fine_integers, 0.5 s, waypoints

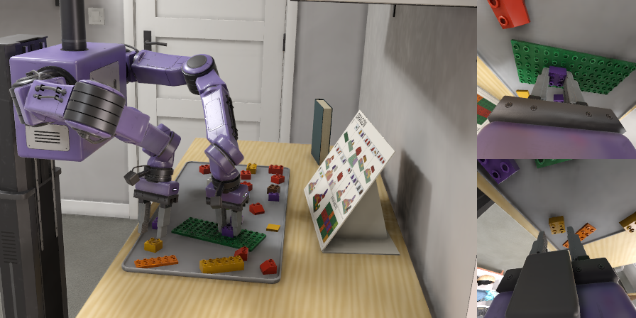R 304 -185 55, -6 -20 -98, 96 -29 0, 42. L 475 -88 36, 5 21 -98, -96 28 1, 31. Base. Camera 688 -1427 655, -14 94 -31, 99 15 3
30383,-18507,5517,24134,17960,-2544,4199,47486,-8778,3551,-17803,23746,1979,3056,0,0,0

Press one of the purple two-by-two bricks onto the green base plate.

30422,-18508,5492,24136,17964,-2554,4199,47466,-8688,2014,-17803,23745,1979,0,-12,0,-4
